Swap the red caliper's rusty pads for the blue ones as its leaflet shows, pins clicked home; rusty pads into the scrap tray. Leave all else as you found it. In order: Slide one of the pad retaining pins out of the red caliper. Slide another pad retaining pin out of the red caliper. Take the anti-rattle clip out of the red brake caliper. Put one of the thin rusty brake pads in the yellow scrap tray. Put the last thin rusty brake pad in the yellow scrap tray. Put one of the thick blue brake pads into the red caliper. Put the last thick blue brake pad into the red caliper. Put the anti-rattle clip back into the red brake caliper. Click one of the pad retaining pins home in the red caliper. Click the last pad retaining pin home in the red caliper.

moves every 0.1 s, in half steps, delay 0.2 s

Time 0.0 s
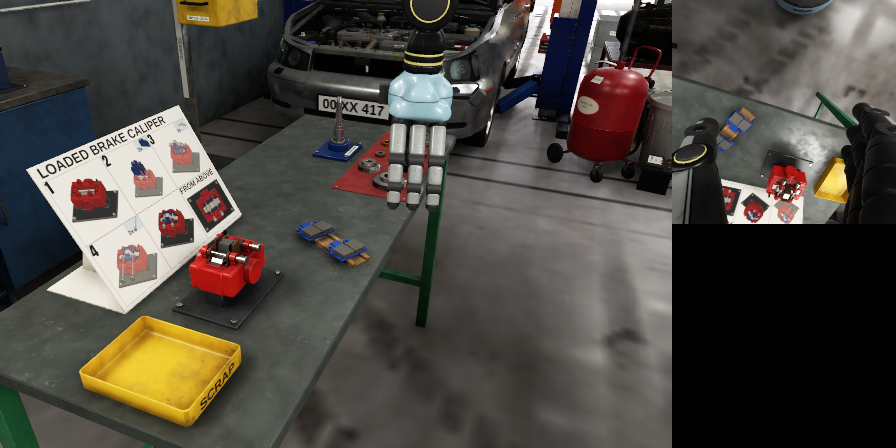C529 R534587454500600500489500401152t500408676i530590678m500590678r470590678e634461438

hold
B503500500
B512500500
B524500500
B537500500
B547500500
B556500500
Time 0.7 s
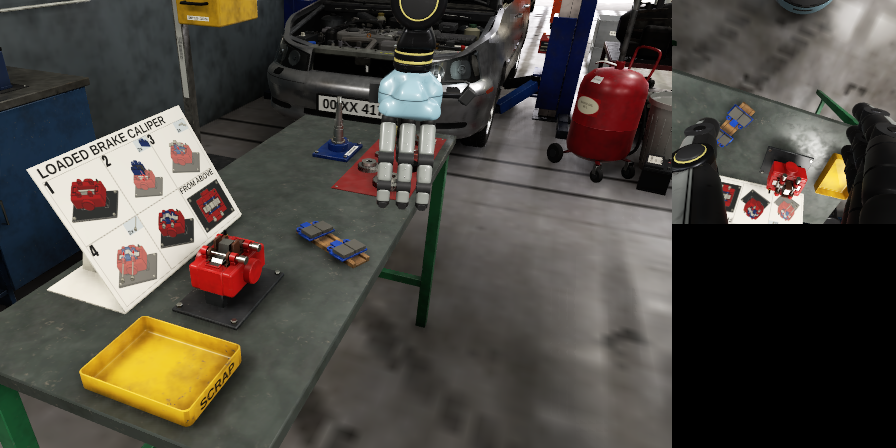C529 R528587454499600500489500401152t500408676i530590678m500590678r470590678e629461439

B563500499
B569500499
B571500500
B571500500
B568500500
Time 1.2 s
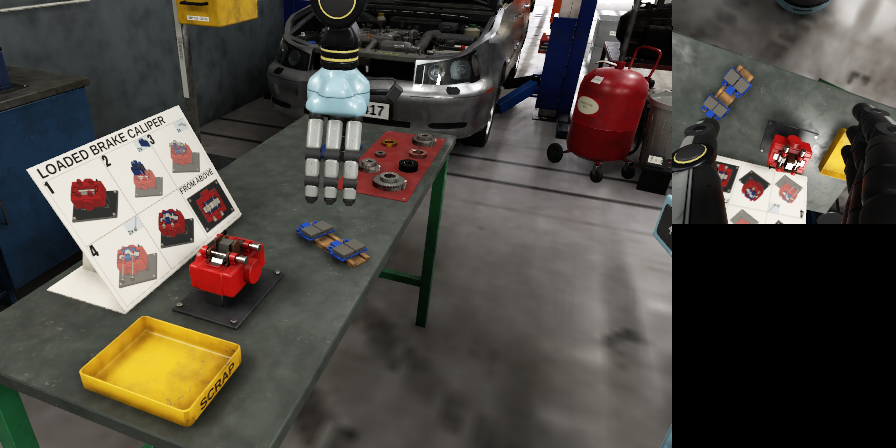C529 R495587459500600500489500401152t500408676i530590678m500590678r470590678e594461443

B563500499
B556500500
B546500500
B535500500
B523500499
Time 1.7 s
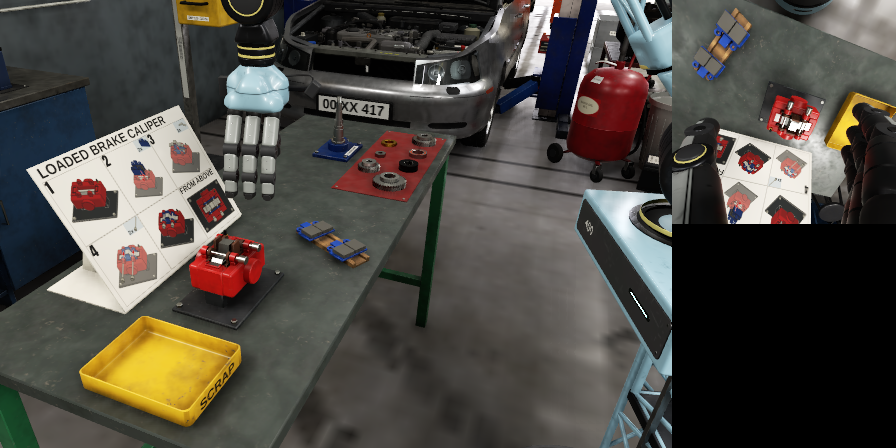C529 R465588462500600500489500401152t500408676i530590678m500590678r470590678e564461446

hold
hold
hold
hold
hold
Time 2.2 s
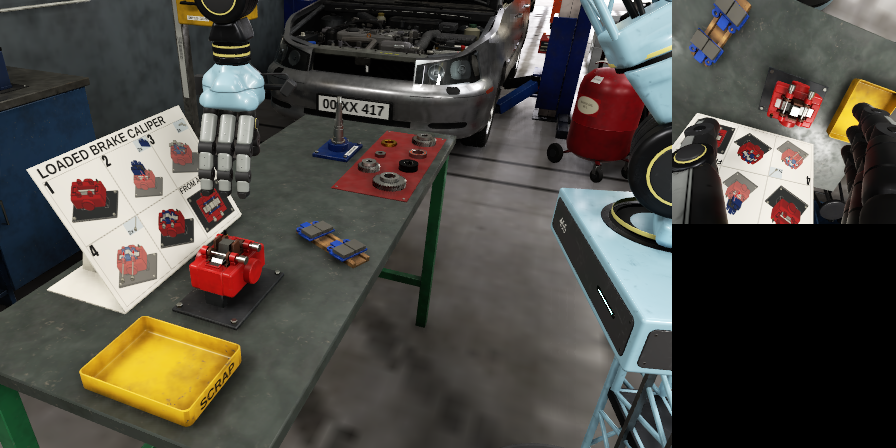C529 R459587463500600500488500401152t500408676i530590678m500590678r470590678e558461447

hold
hold
Ri500502499r500502499
Ri500511495r500511495
Ri500517491r500517491
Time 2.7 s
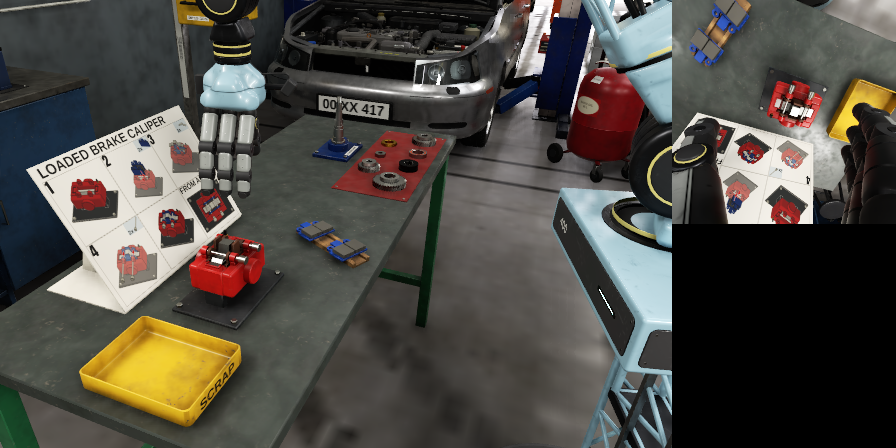C529 R459587463500600500489500401152t500408676i530591678m500590678r470591678e559461447

Ri500523487r500523487
Ri500521487r500521487
Ri500517487r500517487
hold
hold
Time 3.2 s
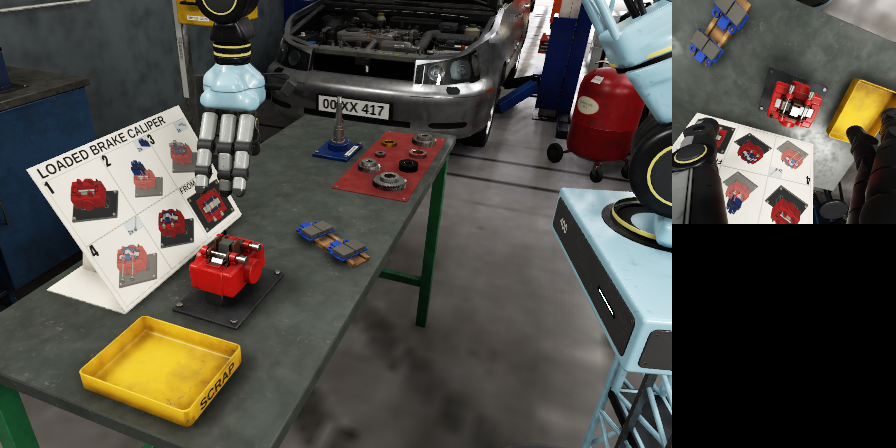C529 R459587463500600500489500401152t500407676i530618663m500590678r470618663e559461447

hold
R500504500500512500500t500504500m500497500
R503508499500528500500t500507500m500493500
R503512497500544500500t500509500m500491500
R503514497500556500500t500510499m500490499
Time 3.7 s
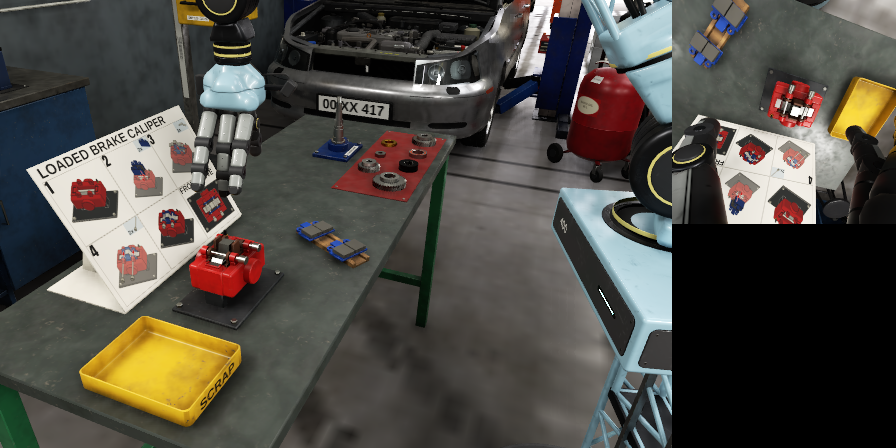C529 R459588463500600500483500401152t500410676i530624657m500588678r470624657e559461447

R503516497500562500500t500510499m500490499
R505518498500564500500t500508500m500490500
R505518498500566500500t500507500m500490500
R504516499500566500500t500506500m500490500
R503518497500564500500t500507500m500489500
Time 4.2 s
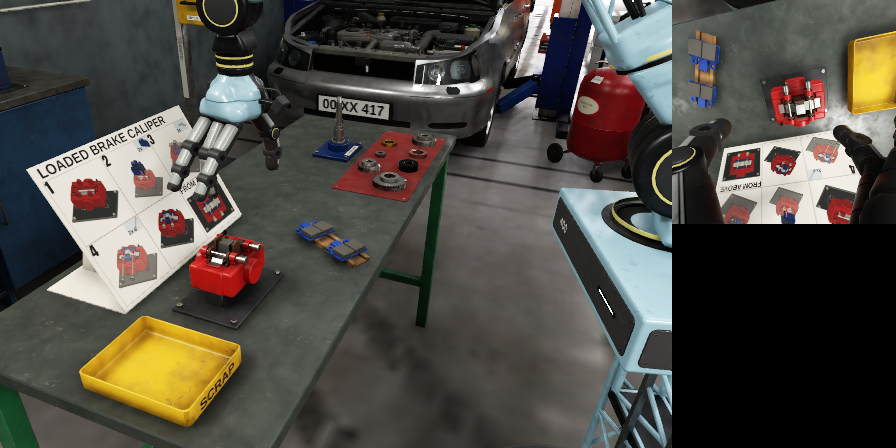C529 R460592462500600500433499426121t500425676i530624657m500570678r470624657e556461442

R503518497502564501500t500507500m500489500
R505518498502564501500t500508499m500489500
R505516498500564500500t500508499m500489500
R503516497500564500500t500509500m500489500
R503516497500564500500t500509500m500489500
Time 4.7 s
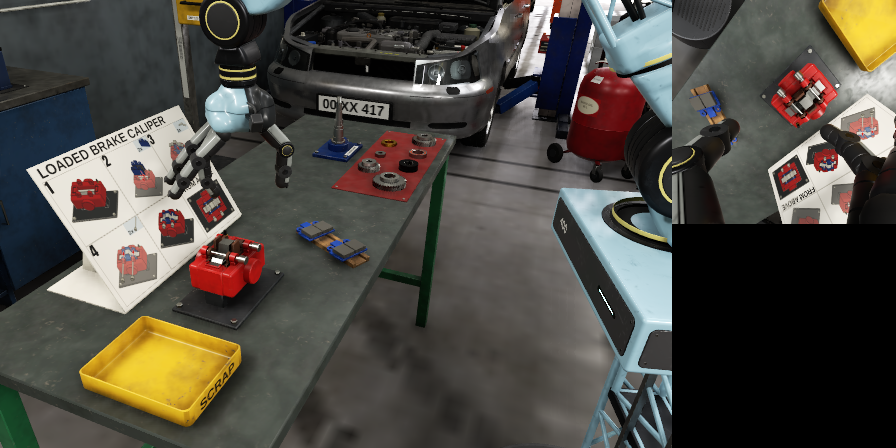C529 R461596462500600500405500469097t500434676i530624657m500554678r470624657e554461437

R504518495500564500500t500509500m500489500
R505518498500564500500t500509500m500488500
R504518499500564500500t500509500m500488500
R503516497500564500500t500510500m500488500
R503516497502566501500t500511500m500489500
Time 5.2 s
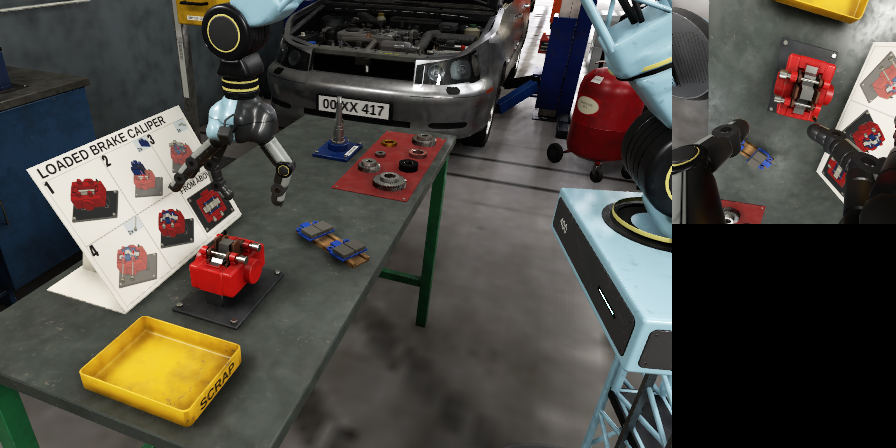C529 R462601461500600500403500525067t500447676i530624657m500537678r470624657e551463432

R503518497502566501500t500512500m500489500
R503518497500564500500t500512500m500495500
R505518498500564500500t500512500m500496500
R505516498500564500500t500512500
R504516495500564500500t500512500
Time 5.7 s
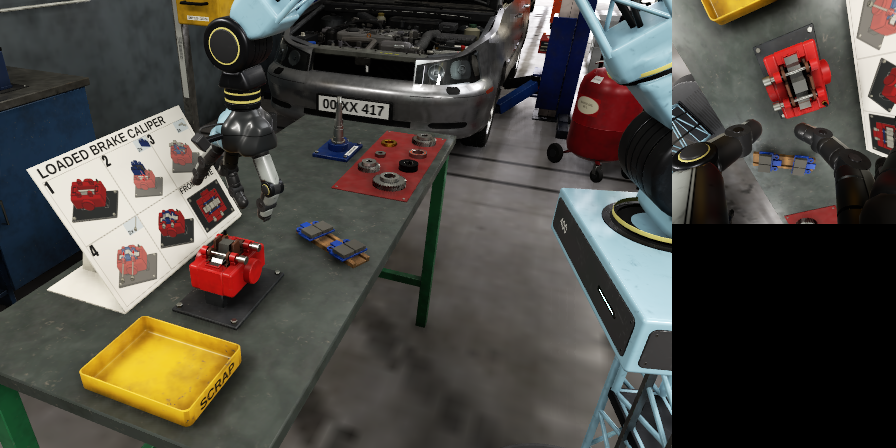C529 R463605460500600500432500574037t500462676i530624657m500523678r470624657e547464426

R503518497500564500500t500502499i500500501m500495498r500500501
R504518499502564501500t500508497i500497503m500485495r500497503
R505518498502564501500t500503500i500500501m500501500r500500501
R503516497502564501500t500502500m500499500
R503516497500564500500t500508498i500495504m500492497r500495504
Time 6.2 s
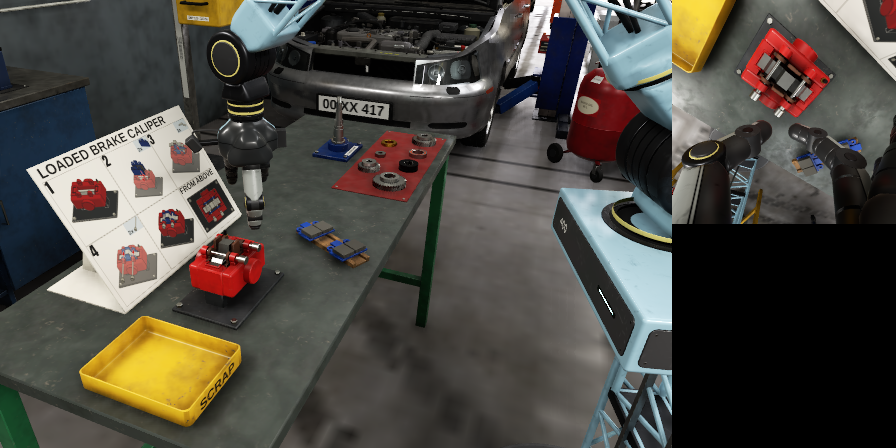C529 R464610460500600500483500599015t500475675i530623658m500513675r470623658e544467420

R503516497500560500500t500500501i500501499m500505502r500501499
R504514499500548500500t500500501
R503510499500536500500m500509503
R502504501500520500500
R501502498
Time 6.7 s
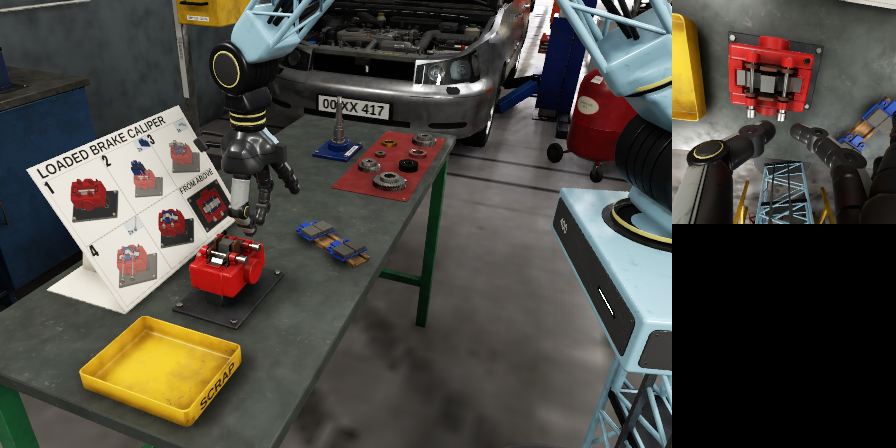C529 R465614459500600500532500595019t500477675i530624658m500519678r470624658e540469414

hold
hold
hold
R499522497
R498542495500498500500
R496554494
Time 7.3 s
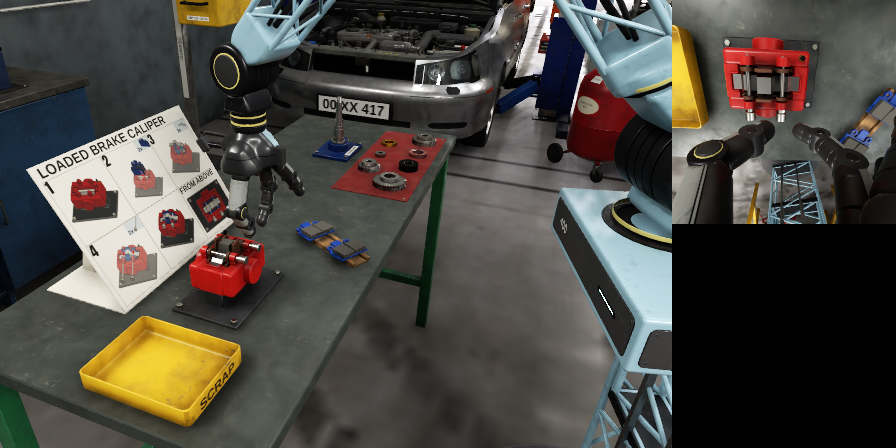C529 R465614459500600500538500593020t500477676i530624657m500521678r470624657e540470413

R497546497
R501528498
hold
hold
hold
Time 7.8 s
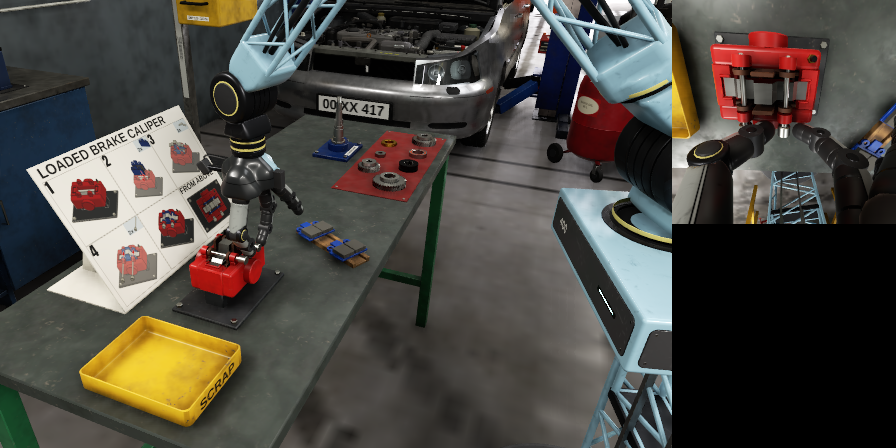C529 R464625458500600500537500593021t500477676i530624657m500521678r470624657e534475413

hold
R500502500
R500506500
R500510500
R500512500
R500500500
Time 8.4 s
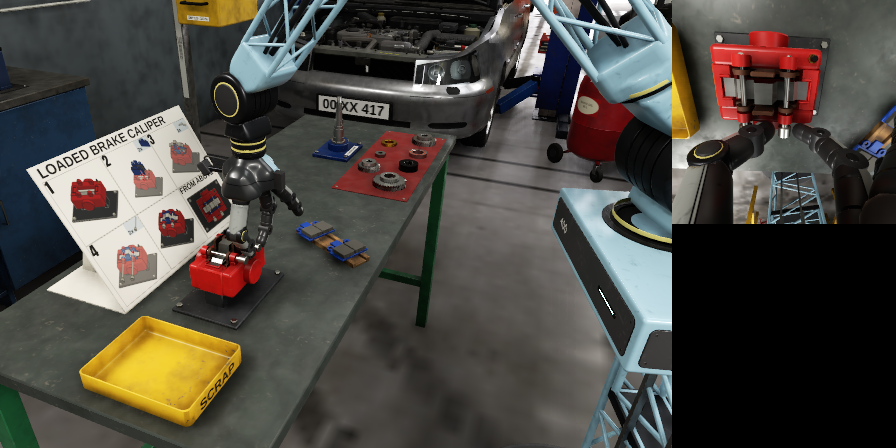C529 R464625458500600500537500593020t500477675i530624657m500521678r470624657e534475414

hold
hold
hold
hold
Rt500500501
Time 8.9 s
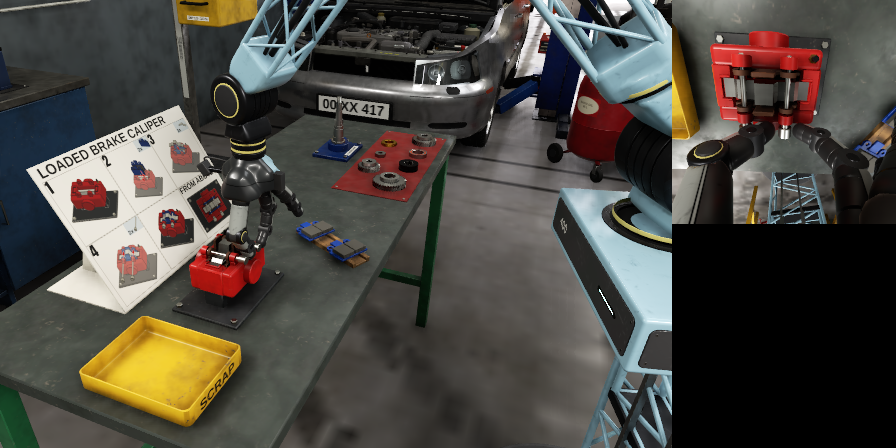C529 R464625458500600500537500593021t500477676i530624657m500521678r470624657e534475414

R499500502
hold
R499500502
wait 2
Rt500504500m500497500
Rt500506500m500495500
Rt500506500m500495500
Rt500506500m500495500
Rt500504498m500495498
Rt500512495i500495504m500482492r500495504
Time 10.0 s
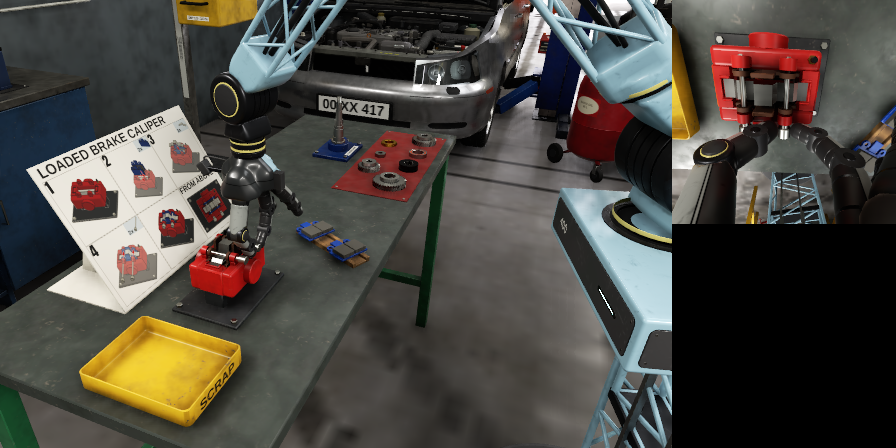C529 R464625458500600500537500593012t500482677i530624657m500517679r470624657e534475414

Rt500520491i500493506m500470485r500493506
Rt500522489i500492506m500467482r500492506
R507500498t500523489i500492506m500467482r500492506
R517500493i500492506r500492506
R529500489t500522490i500492505r500492505
R537498485500500500500i500492505r500492505
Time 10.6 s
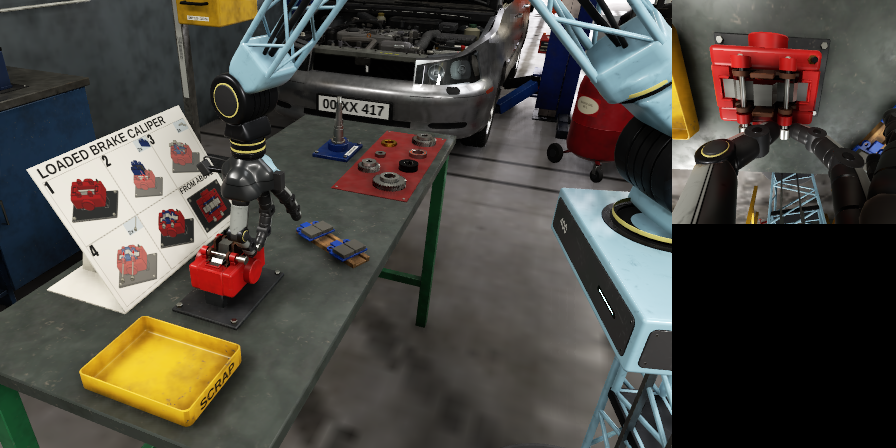C529 R464625458500600500537500593009t500484675i530614665m500516678r470614665e534475413

R537498485i500492505r500492505
R537500485i500492505r500492505
R537500485i500492504r500492504
R537498485i500492504r500492504
R534498487
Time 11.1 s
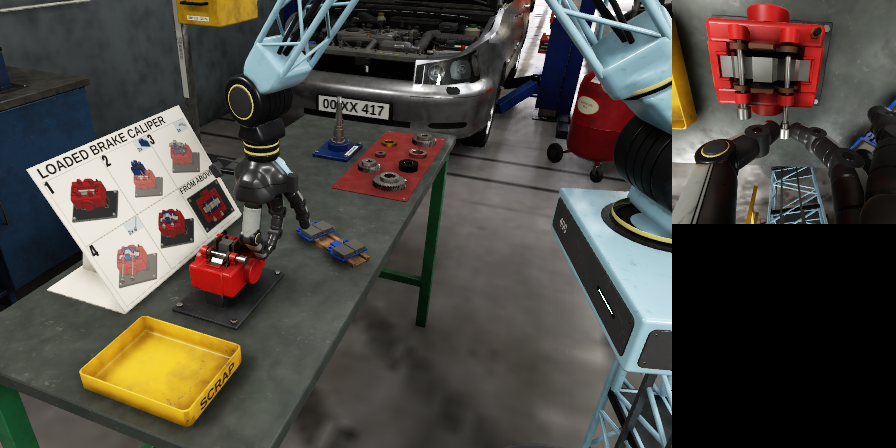C529 R471625455499600500537500593009t500484675i530602673m500516678r470602673e538471412

R527500488
R520504492
R515508495
R508510496
hold
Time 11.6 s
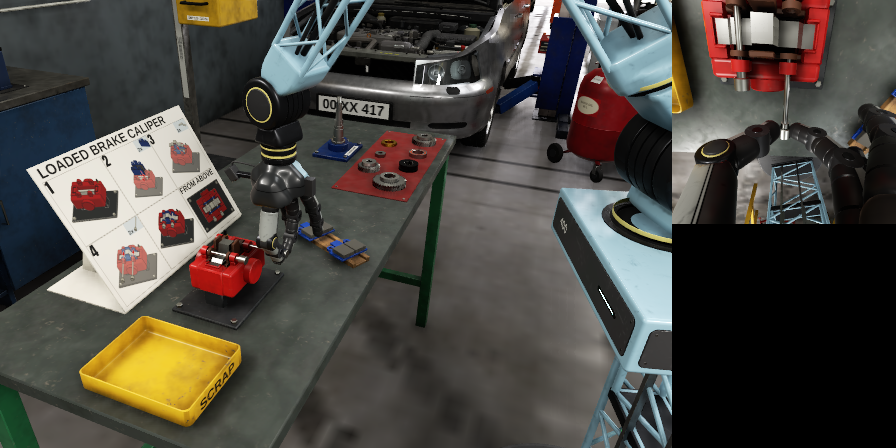C529 R478626452500600500537500593009t500484675i530596676m500516678r470596676e541469412

hold
hold
Rt500517493i500499500m500472487r500499500
Rt500507497m500489496
Rt500499500i500501500m500500501r500501500
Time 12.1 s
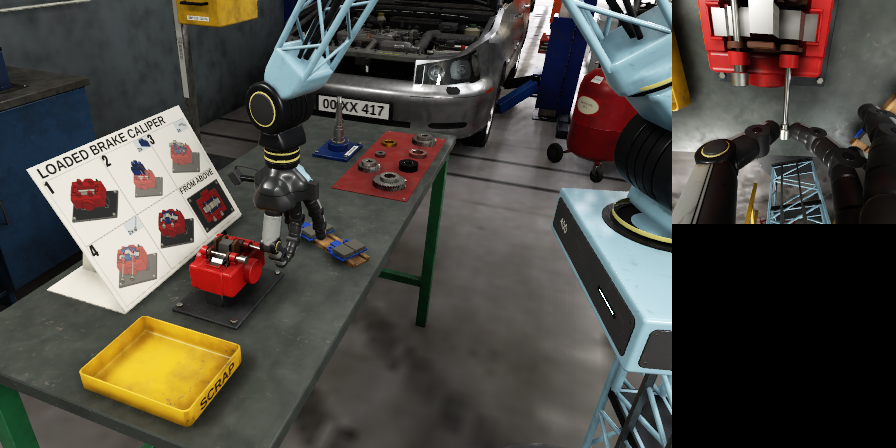C529 R479627452500600500537500593009t500484675i530595676m500516678r470595676e541469412

R499496502i500501500m500500499r500501500
R499480502t500499500m500500499
R496462499t500499500m500500499
R483458494t500498500m500502500
R464470487t500496500m500503500
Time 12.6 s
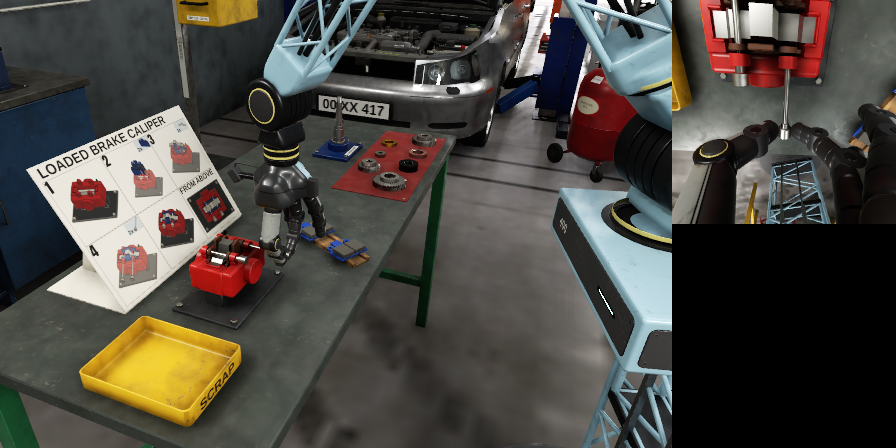C529 R478623452500600500537500593014t500481676i530596676m500518678r470596676e543467411

R436486482i500513493m500502500r500513493
R423496477i500518489r500518489
R427508479i500522486r500519489
R444518485t500499500i500515489r500515489
R469528491i500510492r500511491
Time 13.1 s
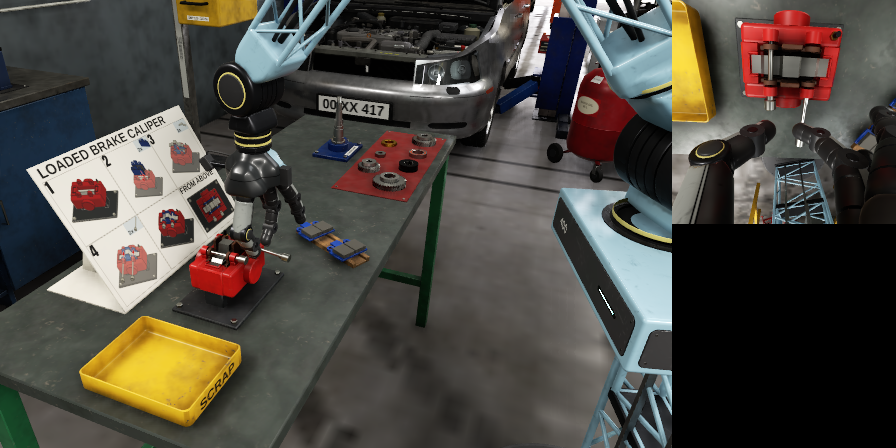C529 R464619448501600500537500593020t500478676i530613666m500520678r470612666e538471407

R488532498i500506495r500507494
R498524499
Rr500502498
Rr500501499
hold
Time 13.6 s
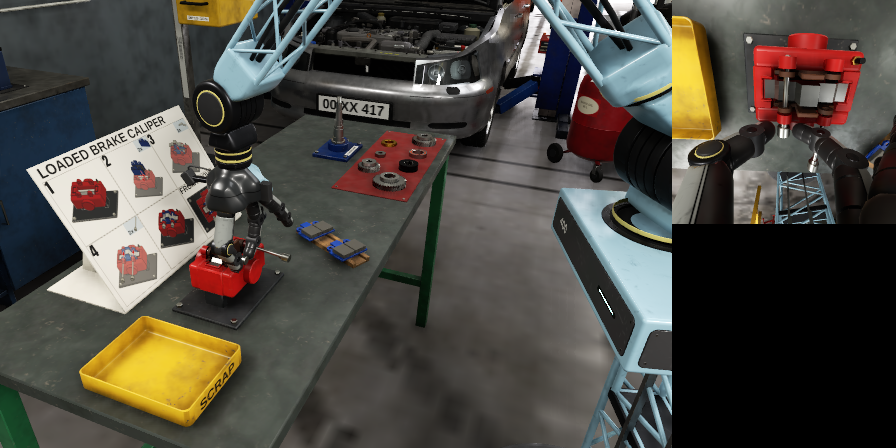C529 R460625447500600500537500593020t500477676i530624657m500520678r470624658e533476407

hold
Rt500503500m500497500
Rt500505500m500495500
Rm500495500
Rt500505500m500495500
Rt500503499m500494498r500500501
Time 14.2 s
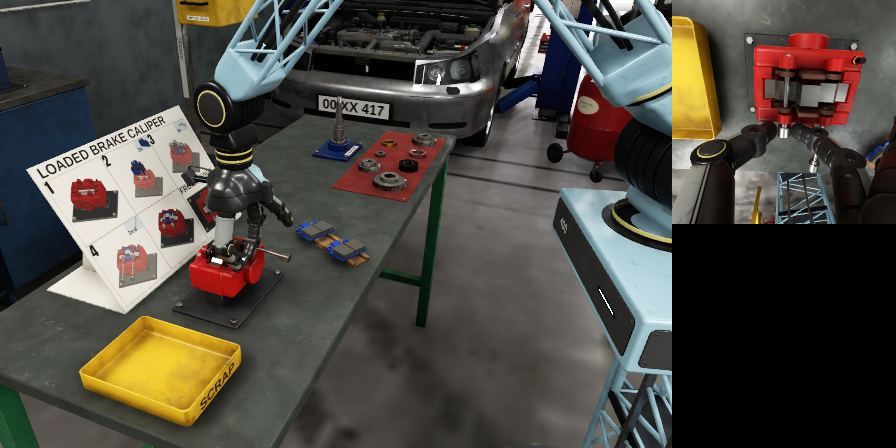C529 R460625446500600500537500593014t500481676i530624657m500517678r470624657e534476407

Rt500511495i500496504m500481492r500496504
Rt500519491i500493506m500470484r500493506
Rt500521490i500493506m500467482r500493506
R507500498t500522490i500492506m500467482r500492506
R517500493i500492506r500492506
R529500489i500492506r500492506
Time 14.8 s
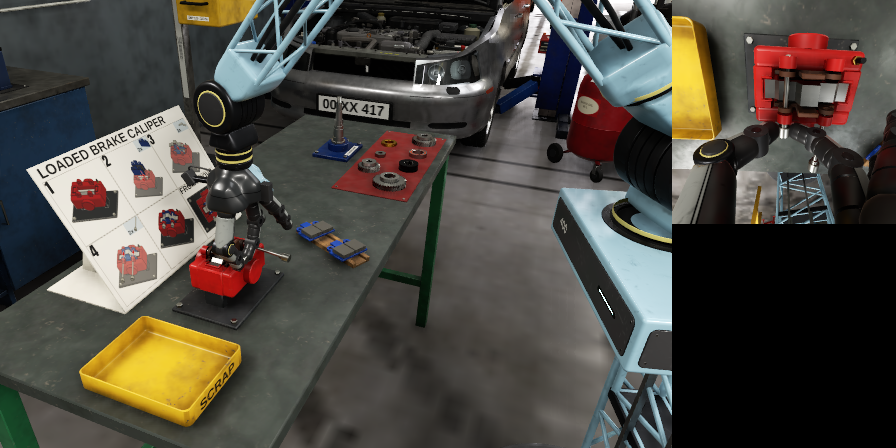C529 R460625446500600500537500593009t500483675i530619662m500515678r470619662e534476407

R537500485i500492505r500492505
R539498484i500493504r500492505
R539500484501500498500r500493504
R538500484508500496500i500494503r500493504
R533500484517500493500i500494503
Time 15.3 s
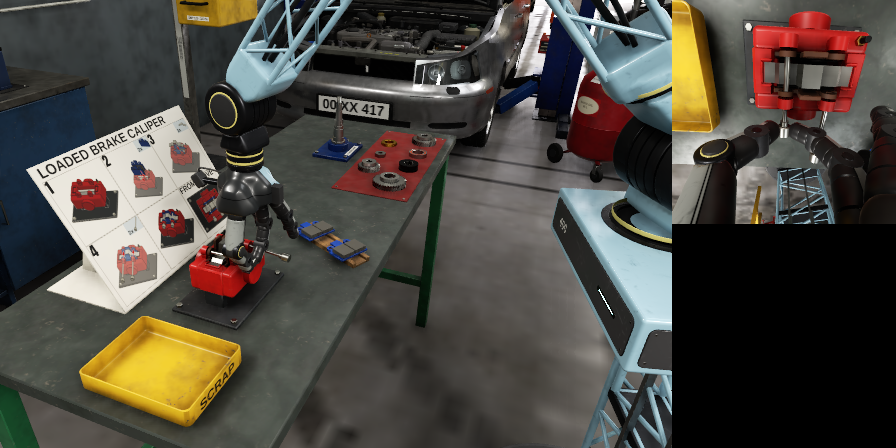C529 R465625444499600500537500593009t500483675i530606671m500515678r470606671e537473407

R529500483523500489500i500494503r500496502
R525500483525500488500i500495502r500497501
R519504490522500491500i500495502r500497501
R513508494515500495500r500497501
R505508498
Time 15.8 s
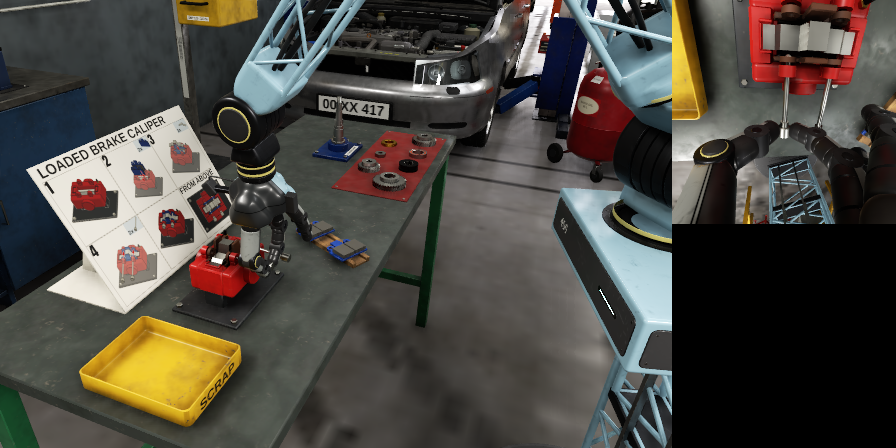C529 R473625441505599513537486592009t500483675i530598675m500515678r470598675e539473393

R502506501
hold
hold
hold
Rt500516493m500474488r500499500
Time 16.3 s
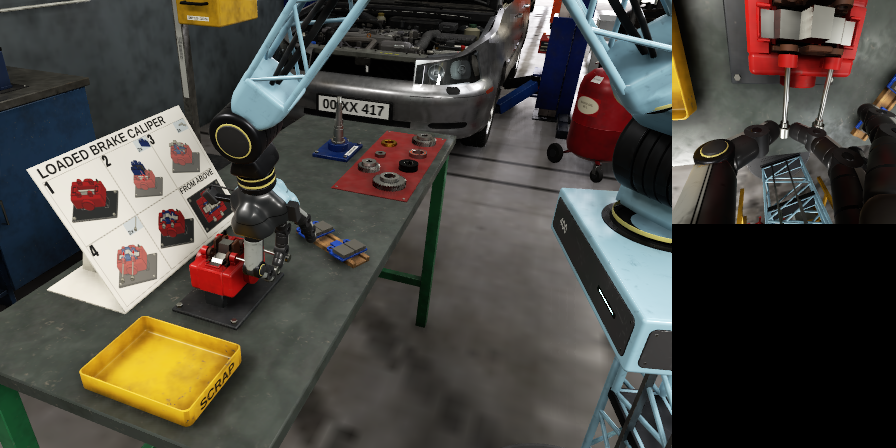C529 R474627440507598519536479591009t500483675i530595676m500515678r470596676e539475387

Rt500505498m500491497
Rt500499500m500500501r500501500
R500498500m500500499r500501500
R500478500t500499500m500500499
R497458501m500500499
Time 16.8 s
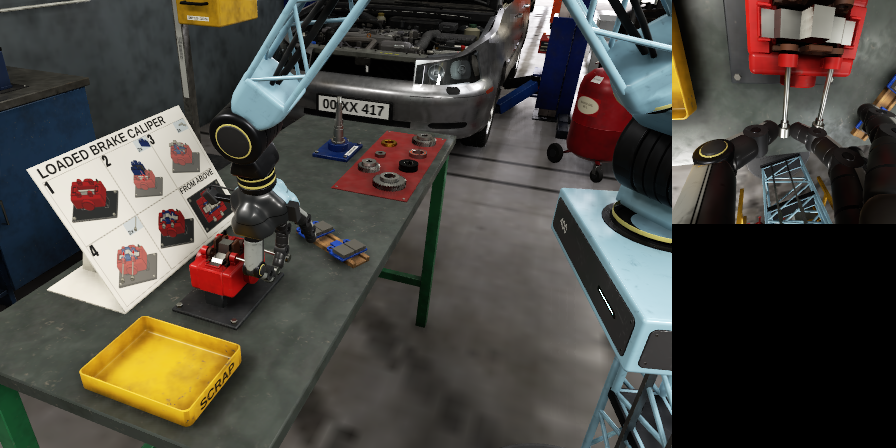C529 R474627440508598520536479591012t500482675i530595676m500517679r470596676e539475387

R488446511497500501500t500497500m500502500
R473452522493500502500t500493500i500510495m500507500r500509495
R448468539486500504500t500493500i500519489r500517490
R429486551481500506500i500520488m500505500r500519488
R417494560480500508500t500497500i500518488r500518488
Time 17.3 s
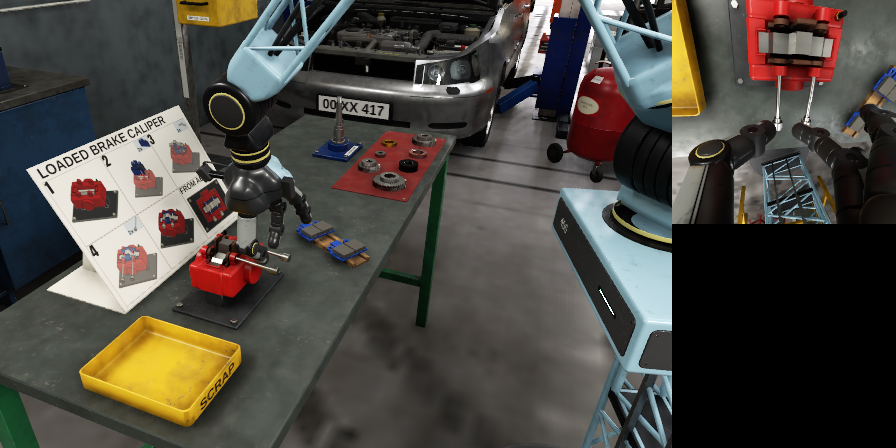C529 R471617443507598517536482591021t500477676i530600673m500521678r470601673e542471390

R419500561480500508500i500511492r500512491
R437510548485500507500i500507494r500507494
R456524533487500506500r500504497
R478534514i500504496
R492536506
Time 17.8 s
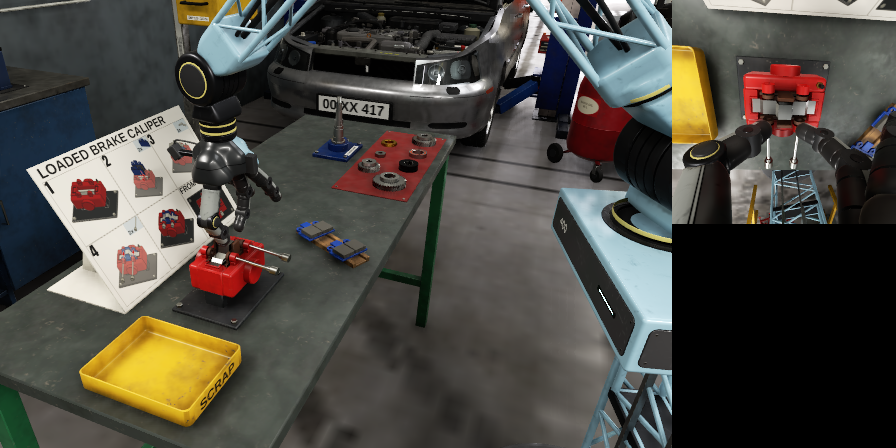C529 R452618456501600501537498593028t500473676i530621661m500525678r470623658e531478410

R498526499i500503497
R500510500
hold
Ri500503497
hold
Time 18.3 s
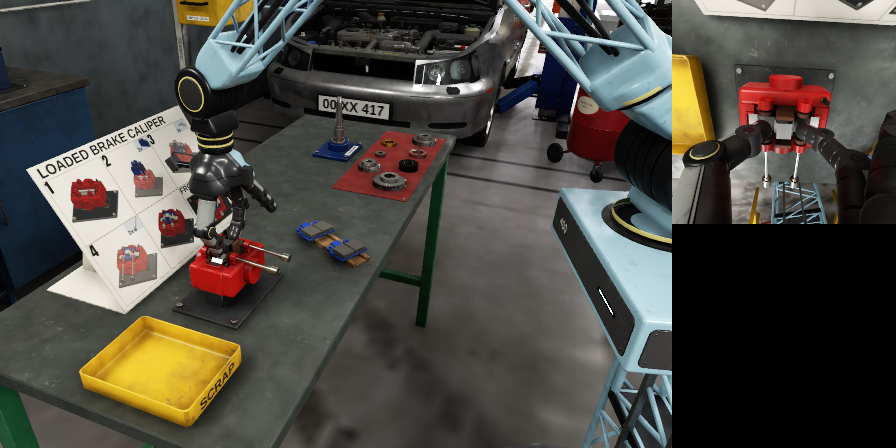C529 R451623457500600500537500593028t500473676i530620662m500525678r470625657e529481412

R500502500i500503497
R500506500i500506494
R500510500
R500510500
R500500500
hold
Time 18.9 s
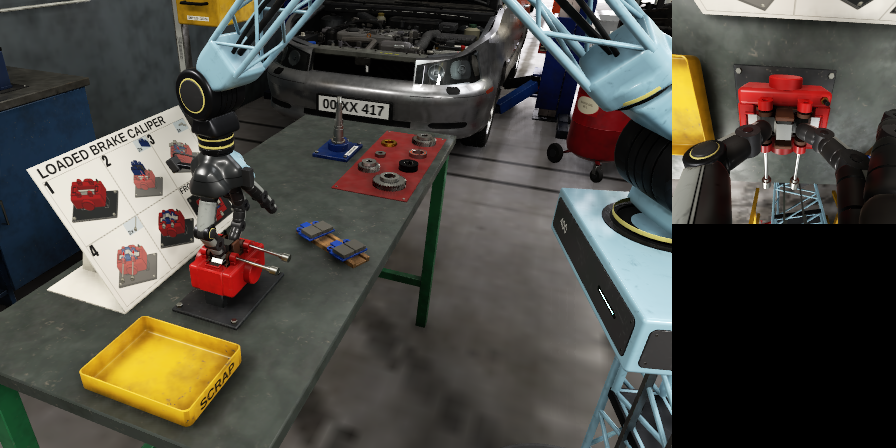C529 R451624457500600500537500593028t500473675i530618662m500525678r470625657e528481412

hold
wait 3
Rm500499500
Rt500503500m500496500
Rt500504500m500495500
Rm500495500
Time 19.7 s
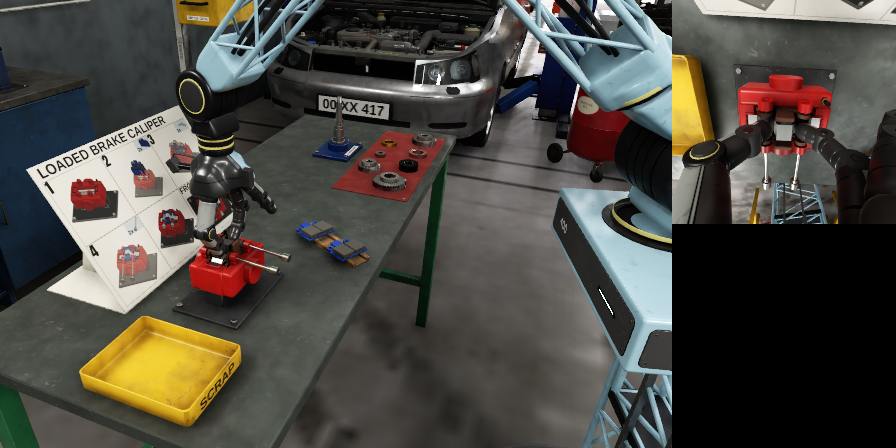C529 R451624457500600500537500593027t500473675i530619662m500524678r470625657e528481412

Rt500504500m500495500
Rt500504501m500500499
Rm500501500
Rt500502499i500505495m500494498r500499501
Rt500505497i500502498m500486495r500495504
Rt500509496i500498502m500480493r500493506
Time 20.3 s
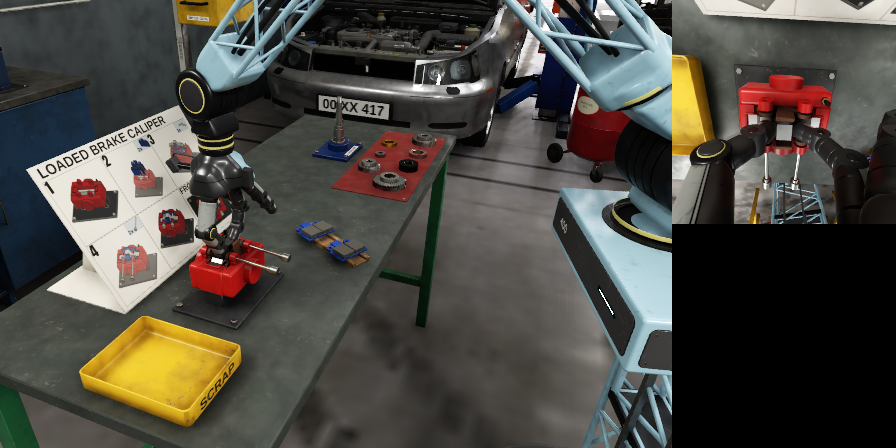C529 R451623456500600500537500593019t500479676i530619662m500521678r470625657e528481412

Ri500495504m500483493r500492506
Rt500510496i500494504m500483494r500492506
Ri500494504r500492506
Ri500494504r500492505
Ri500493504r500492505
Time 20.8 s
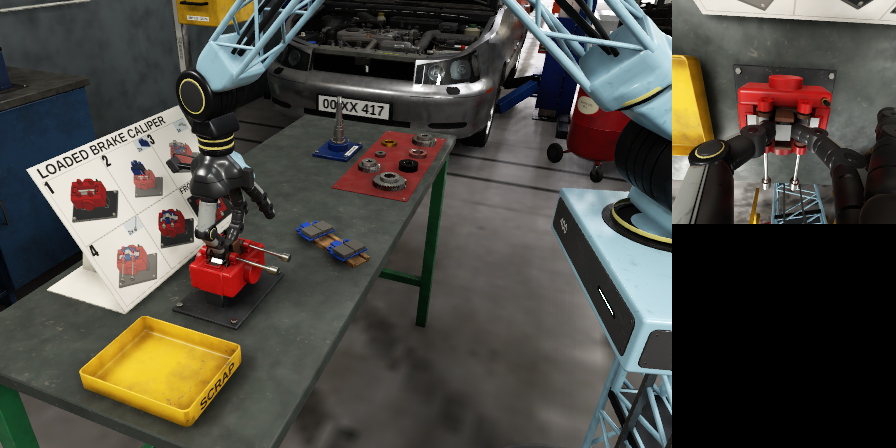C529 R451624457500600500537500593015t500479675i530612668m500517677r470614665e528481412

R500482500i500493504r500492505
R500460500i500495503r500492505
R502440505i500494503r500492504
R504436514
R506456538
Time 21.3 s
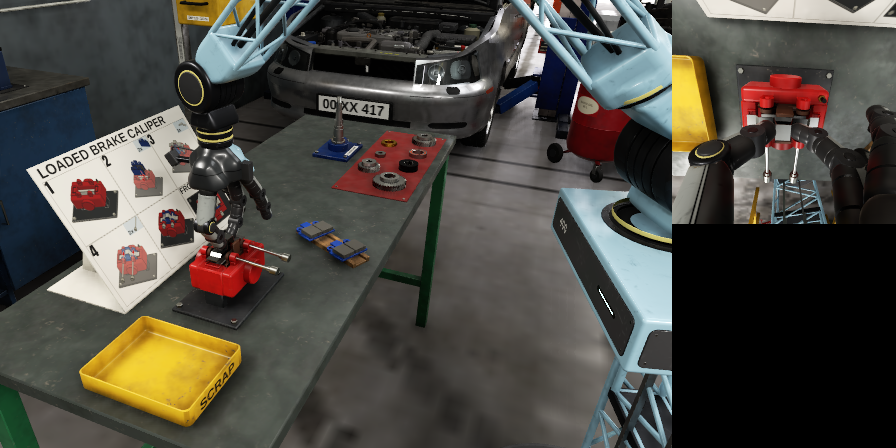C529 R451619457500600500537500593015t500479675i530603673m500517678r470602673e530479412

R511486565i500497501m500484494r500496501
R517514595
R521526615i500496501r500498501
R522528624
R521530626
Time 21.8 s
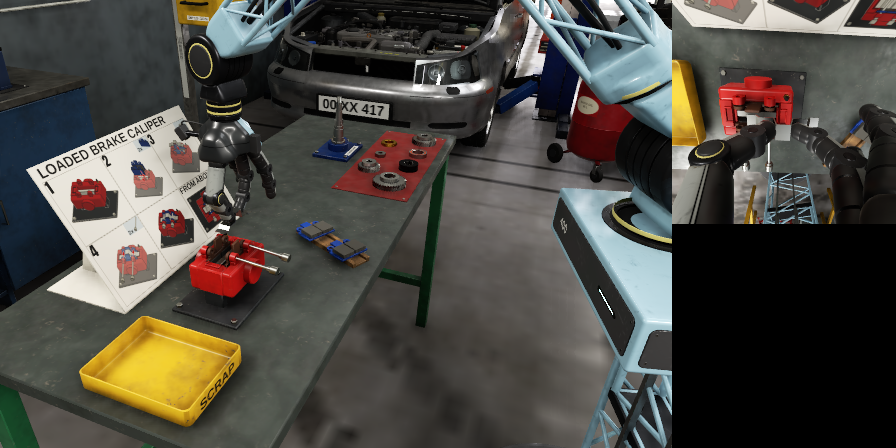C529 R454613471500600500537500593015t500479675i530596675m500517678r470594676e532477417

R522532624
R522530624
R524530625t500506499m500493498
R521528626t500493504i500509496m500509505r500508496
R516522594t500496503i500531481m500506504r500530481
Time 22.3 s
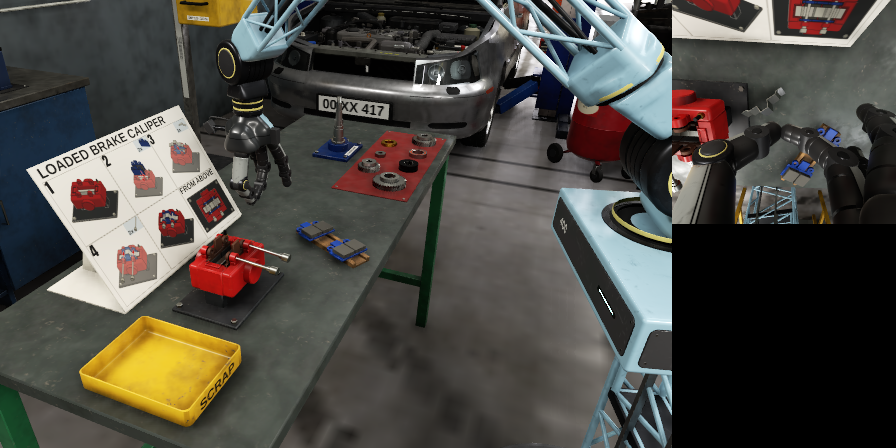C529 R459622506501600500537500593000t500486673i530594676m500505674r470594676e527486440

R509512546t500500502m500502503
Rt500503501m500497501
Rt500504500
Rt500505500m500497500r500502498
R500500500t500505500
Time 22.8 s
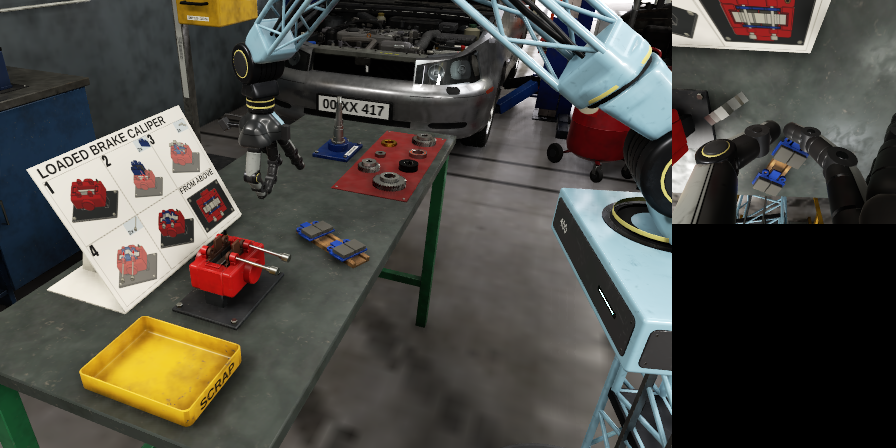C529 R462625518500600500537500593001t500484676i530624658m500509678r470623658e526490448

R499502491499494502500t500498500m500506500
R498510476501484509500t500494500m500509500r500502498
R497518459501474515500t500490500m500512500
R498522446499466521500t500489500m500512500r500503497
R495524441498462523500t500491500
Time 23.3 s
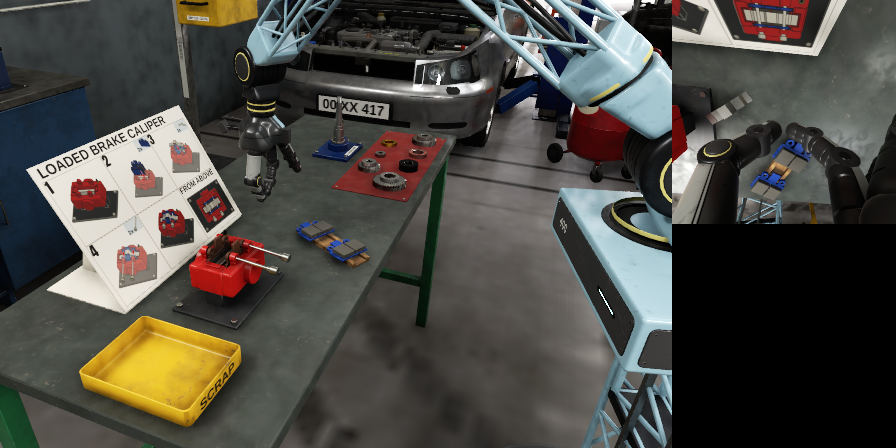C529 R461626516496600500530501595007t500484676i530624658m500514678r470623659e527489448

R495528441496462522500
R496528439495462521500
R495528441492462523500
R496526446493464521500
R497522454491468518500
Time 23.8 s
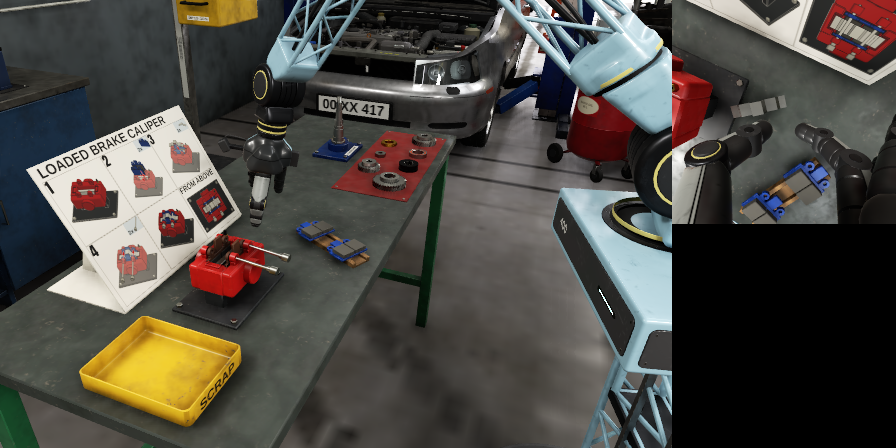C529 R459633500479598494497506600027t500473676i530624658m500524678r470622659e536482454

R497514465493476513500
R500506483495488507500
R499502496
hold
hold
